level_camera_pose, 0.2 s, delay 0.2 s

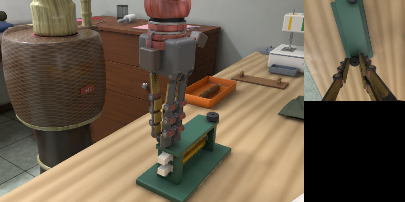R 25 264 498, -1 100 0, 68 0 -74, 25. Camera 383, 0 38 93, 100 -1 0
R506566374499600500568500426025

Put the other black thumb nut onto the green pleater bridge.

R506566374500600501482501402019
